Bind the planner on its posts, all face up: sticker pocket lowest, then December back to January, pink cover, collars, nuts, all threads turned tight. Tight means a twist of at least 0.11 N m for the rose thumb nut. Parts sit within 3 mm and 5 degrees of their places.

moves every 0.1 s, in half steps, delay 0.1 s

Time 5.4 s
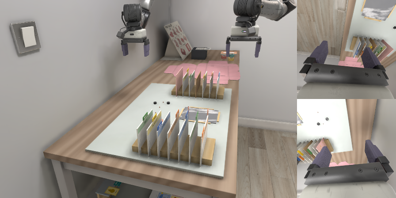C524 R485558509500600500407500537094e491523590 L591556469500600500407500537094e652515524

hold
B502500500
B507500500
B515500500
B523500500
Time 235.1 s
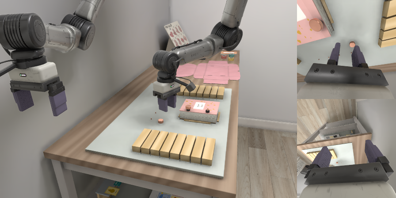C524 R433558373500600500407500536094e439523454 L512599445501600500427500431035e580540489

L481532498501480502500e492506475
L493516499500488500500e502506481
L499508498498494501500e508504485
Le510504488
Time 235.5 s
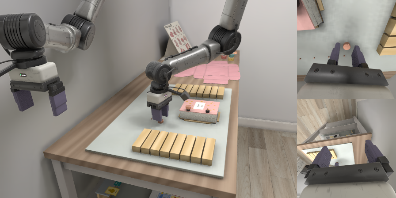C524 R433558373500600500407500536094e439523454 L507606444501600500439500421035e577542482

hold
hold
hold
L500510500
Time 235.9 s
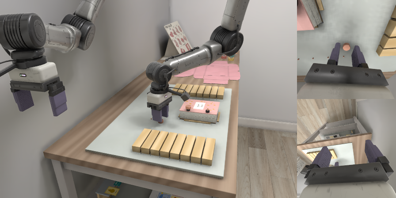C524 R433558373500600500407500536094e439523454 L507607444500600499440499420035e578542481

L502518499
L502518499
L500512500500500500465
L500508500
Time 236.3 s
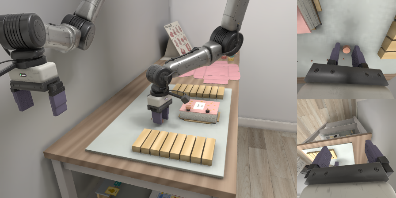C524 R433558373500600500407500536094e439523454 L507610444500600499440499420035e578542480

L500504500
hold
hold
hold
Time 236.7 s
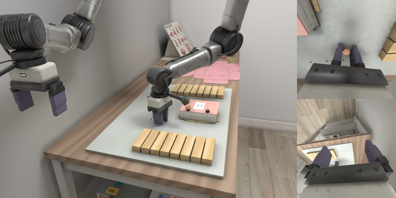C524 R433558373500600500407500536094e439523454 L507611444500600499440500420020e578542480

hold
hold
hold
hold
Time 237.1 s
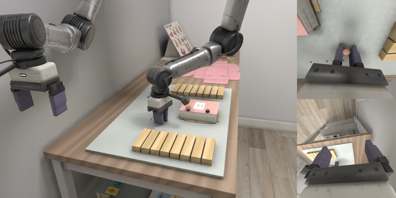C524 R433558373500600500407500536094e439523454 L507611444500600499440500420020e578542480

hold
L502484499500496500500
L504466500500490500500
L509454500500480500500e507494523
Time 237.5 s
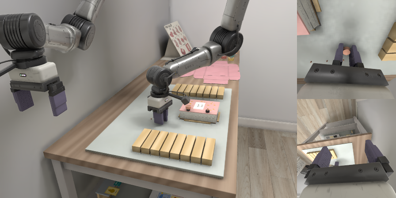C524 R433558373500600500407500536094e439523454 L508609444500600499441499419020e578542480

L517448498500470500500e510492529
L532448498500464500500
L543454497500464500500
L552462497500464500500
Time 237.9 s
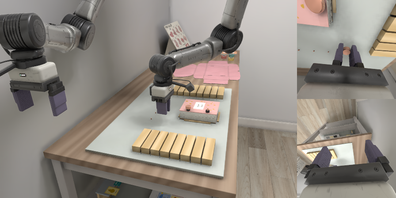C524 R433558373500600500407500536094e439522454 L512598444500600499459499409020e581540487

L557468494499464498500
L562474494499464498500
L566478494500464500500e530486534
L569484495500464500500e533486531
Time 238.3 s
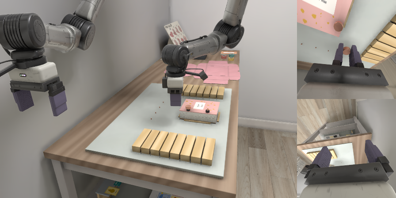C524 R433558373500600500407500536094e439523454 L524591443500600499485499401020e586537496

L568488493500464500500
L566492494500464500500
L563496496500464500500
L555498495499464498500
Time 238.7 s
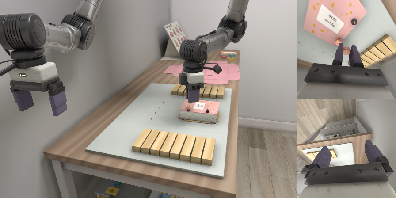C524 R433558373500600500407500536094e439523454 L539588441500600500513500401020e592533504

L548500494499464498500e504486522
L536502496500466500500e500490518
L526504498500470500500e495490516
L515504499500476500500e501496506
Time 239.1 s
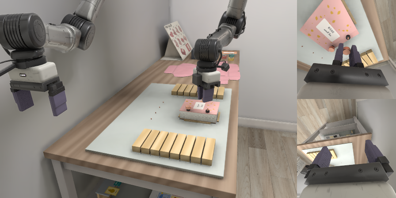C524 R433558373500600500407500536094e439523454 L550588440500600499539499408020e593530509

L509504500500480500500e503498501
L504512500500488500500
L500518500
L500512500
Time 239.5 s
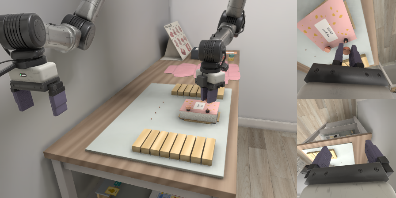C524 R433558373500600500407500536094e439523454 L552590440500600500553500415020e592529510

hold
hold
hold
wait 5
L500510500
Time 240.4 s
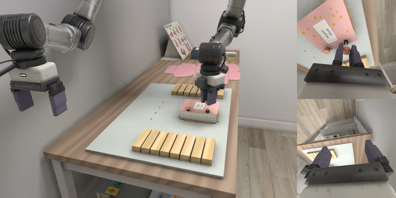C524 R433558373500600500407500536094e439523454 L552591440500600499553500415020e592530510

L498520501
L498522501
L498518501
L500514500
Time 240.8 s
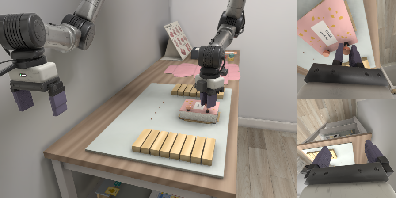C524 R433558373500600500407500536094e439523454 L552594440500600500553500415020e592530509

L500514500
L499514498
L499510498
L500506500
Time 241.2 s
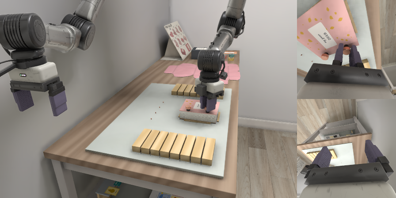C524 R433558373500600500407500536094e439523454 L552598440500600500553500415020e592530509

hold
hold
hold
hold
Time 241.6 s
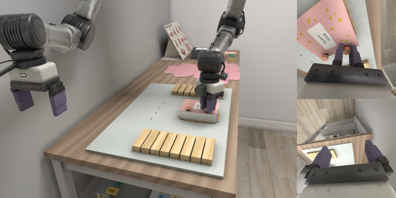C524 R433558373500600500407500536094e439523454 L552598440500600500553500415020e592530509

L500502500500530500500e535510481
L499504498500564500500
L499504498500586500500e578520446
L499504498499598498500
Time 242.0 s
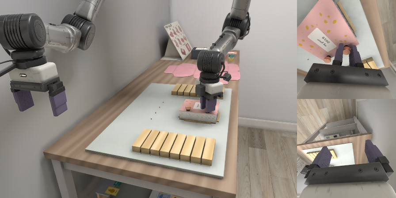C524 R433558374500600500407500536094e439523454 L552598440500600500532500405020e599532505

L499504498500604500500e583516424
L499504498500606500500
L499504498500606500500e570510410
L499504498500606500500
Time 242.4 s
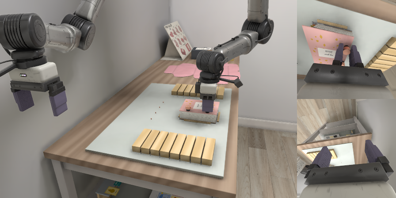C524 R433558373500600500407500536094e439522454 L552598440500600500458500409020e615536489

L499504498500606500500
L499504498500606500500e542500408
L499504498500606500500
L499504498499606498500
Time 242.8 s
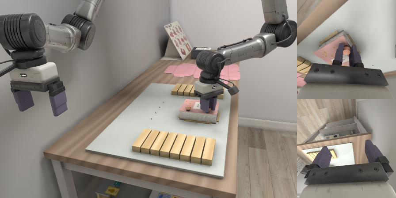C524 R433558374500600500407500536094e439523454 L552598440500600500406500466020e627536470

L499504498499606498500e520492410
L499506498500606500500
L499506498500606500500
L500506500500606500500
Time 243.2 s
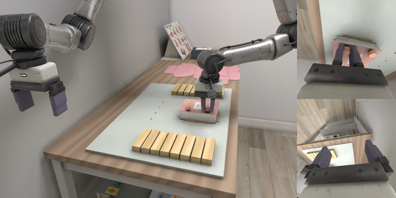C524 R433558373500600500407500536094e439523454 L552598440500600500410500543020e631535451

L500506500500606500500
L499506498499606498500
L499506498499606498500e489484427
L499506498500606500500
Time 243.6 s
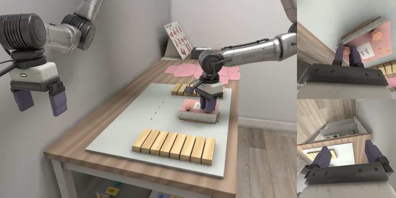C524 R433558373500600500407500536094e439523454 L552598440500600500468500595020e631532435

L500506500500606500500
L500506500500606500500
L500506500500606500500
L500506500500606500500
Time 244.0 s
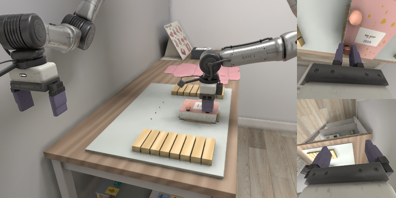C524 R433558373500600500407500536094e439523454 L552598440500600500545500589020e628528421

L500506500500606500500e470480439
L500506500500606500500
L500506500500606500500
L500506500500606500500
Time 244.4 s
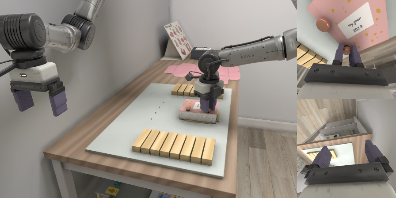C524 R433558373500600500407500536094e439523454 L552598440500600500595500531020e622524409

L500506500500606500500
L500506500499606498500
L500506500499606498500
L500506500500606500500
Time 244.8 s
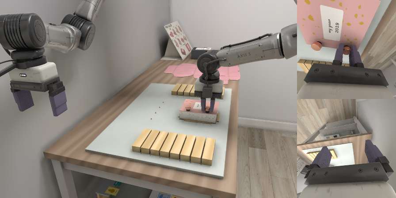C524 R433558373500600500407500536094e439523454 L552598440500600500589500453020e613519398

L502506499500606500500e454478465
L502506499500606500500e476490483
L502506499500606500500e488498495
L500506500500606500500e472490485
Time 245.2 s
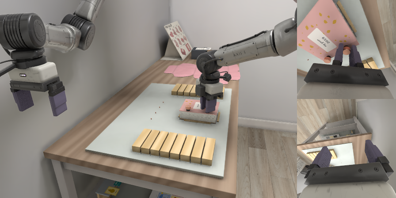C524 R433558373500600500407500536094e439523454 L552598440500600500529500404020e604514390

L500506500500606500500
L500506500500604500500
L499506498499592498500
L499506498499576498510
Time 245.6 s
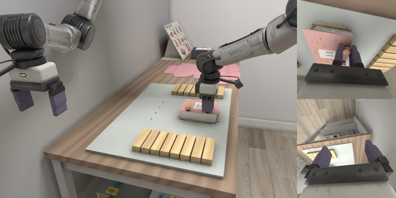C524 R433558373500600500407500536094e439523454 L552598440500600500453500412020e594510384

L501506497500546500500e467488492
hold
hold
hold
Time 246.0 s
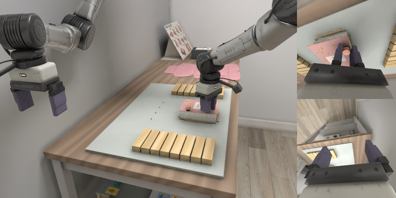C524 R433558373500600500407500536094e439523454 L552599440500600500425500434027e586506382

hold
hold
hold
L499500503500468500500
L499500503500436500500
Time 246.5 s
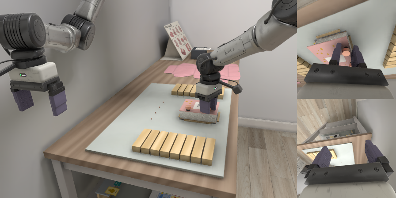C524 R433558373500600500407500536094e439523454 L552599440500600500424500434030e586506382

L504500503500412500500
L500500500498400501500
L500500500500394500500
L500500500500394500500
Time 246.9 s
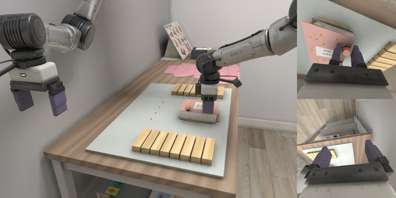C524 R433558373500600500407500536094e439523454 L552599440500600500486500401030e599512387

L501500502498394501500
L501500502498394501500
L500500500498392501500
L500500500498392501500
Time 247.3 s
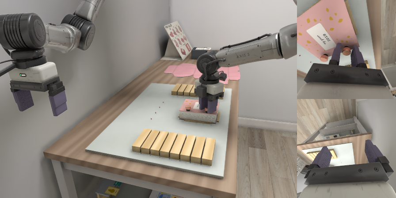C524 R433558374500600500407500536094e439523454 L552599440500600500563499422030e613519398

L498502501501394502500
L498502501501394502500
L500500500498394501500
L500500500498394501500
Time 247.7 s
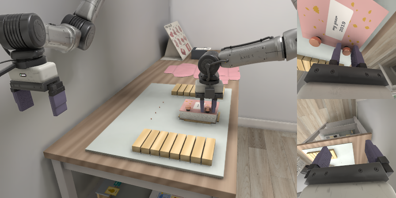C524 R433558373500600500407500536094e439523454 L552599440500600500600500493030e622524409

L500500500500394500500
L500500500500394500500
L498500501498394501500
L498500501498394501500
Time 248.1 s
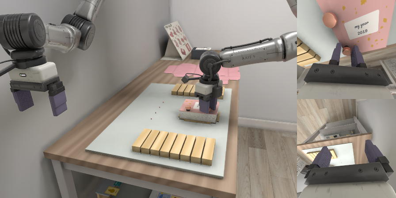C524 R433558373500600500407500536094e439523454 L552599440500600500574500567030e628529422

L500500500500394500500
L500500500500394500500
L500500500498394501500
L500500500498392501500
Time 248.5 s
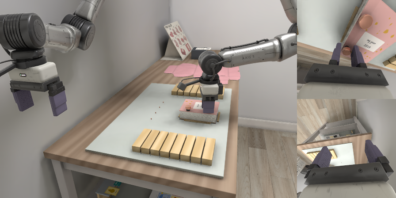C524 R433558373500600500407500536094e439523454 L552599440500600500502500600030e631533437

L500500500500392500500
L500500500500394500500
L498500501498394501500
L501500502498394501500
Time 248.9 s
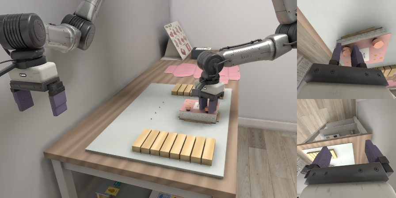C524 R433558373500600500407500536094e439523454 L552599440500600500429500570030e631535454

L501500502500394500500
L500500500500394500500e466502586
L498500501498394501500
L500500500498392501500
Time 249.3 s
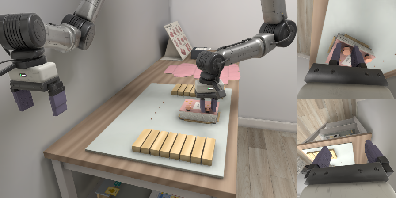C524 R433558373500600500407500536094e439523454 L552599440500600500400500496030e625537473

L501500502500394500500e442496586
L500498500500394500500
L499498498497394499500
L498500501497394499500e416482575
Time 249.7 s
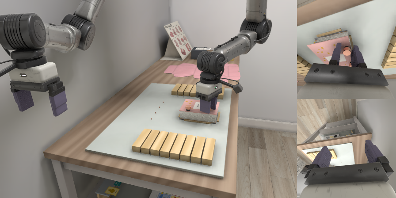C524 R433558373500600500407500536094e439523454 L552599440500600500434500424030e613535493

L498500501498394501500
L500498500500394500500e411478555
L498500501500394500500e450488529
L498500501498396501470e487496506
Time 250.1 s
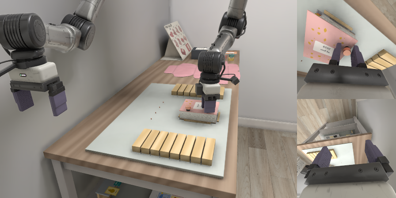C524 R433558374500600500407500536094e439523454 L552599441500600500510500400030e593531508

L502500499498408501500e504500498
L499498498500424500500e500500500
L497500499500456500500
hold
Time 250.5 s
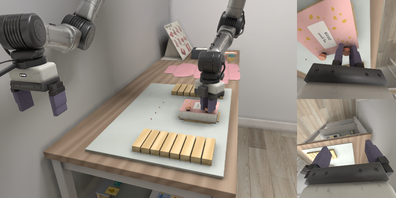C524 R433558373500600500407500536094e439523454 L552599441500600500567500426020e592530509

L498500501500498500500
hold
hold
hold
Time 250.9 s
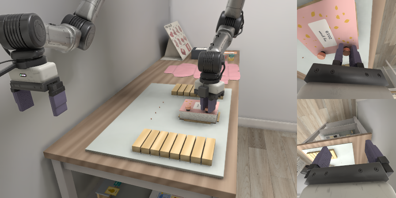C524 R433558373500600500407500536094e439523454 L552599441500600500569500428020e591530510

hold
hold
hold
L498500501500532500500
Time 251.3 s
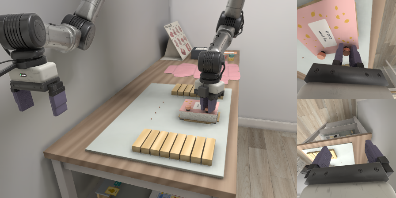C524 R433558373500600500407500536094e439523454 L552599441500600500569500428020e591530510

L499502498500566500500e539510479
L499502498500590500500
L497502499500602500500
L498504501500608500500e590522429
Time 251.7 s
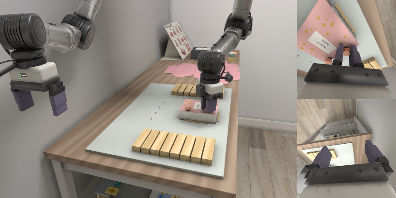C524 R433558373500600500407500536094e439522454 L552599440500600500523500403020e599532505

L496504502500610500500
L496504502500610500500e578512413
L497504504500608500500
L497504504500608500500e559504407
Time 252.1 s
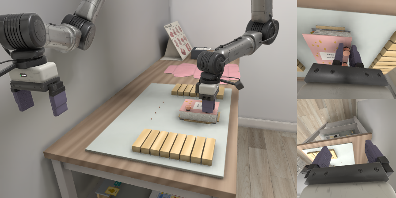C524 R433558373500600500407500536094e439523454 L552599440500600500445500417020e617536488

L498504505500610500500
L498504505500610500500
L498504505499610498500
L499504507501608497500e524494408
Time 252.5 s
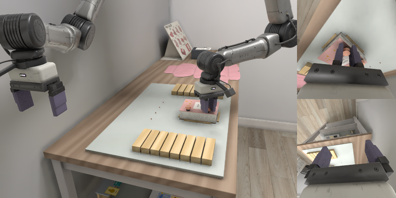C524 R433558373500600500407500536094e439523454 L552599440500600499401500485020e627536468

L501504506502608499500
L501504506502610499500
L502504504501610497500
L502504504501608497500
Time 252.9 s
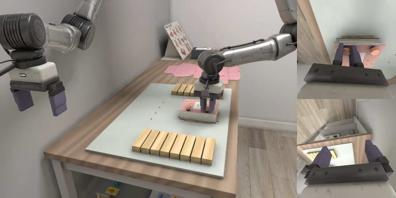C524 R433558373500600500407500536094e439523454 L552599440499600499421500562020e631534449

L504504503501608497500
L504504503499610498500e492484424
L504504503499610498500
L504504500499608498500
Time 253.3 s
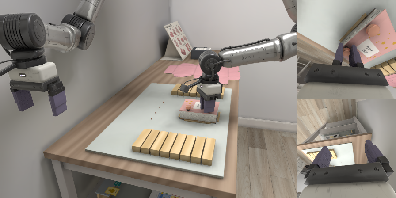C524 R433558373500600500407500536094e439523454 L551599441499600500492500600020e630531433

L504504500499608498500
L504504500499610498500
L504504498499610498500
L504504498499610498500e468480435
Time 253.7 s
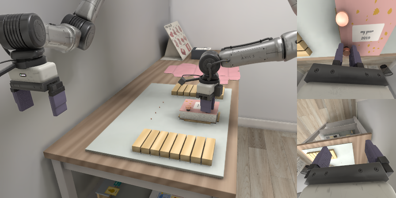C524 R433558373500600500407500536094e439523454 L552599441499600500568500573020e627528419

L504504498499608498500
L501504497499608498500
L501504497499610498500
L501504497499610498500
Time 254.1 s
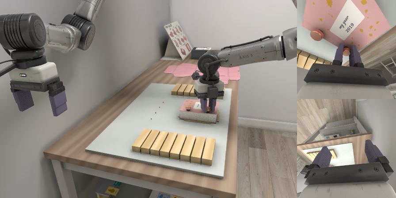C524 R433558374500600500407500536094e439523454 L552599441500600500600500500020e620523406

L499504498500608500500
L498504496500608500500
L498504496500610500500
L496504497500608500500e456480468
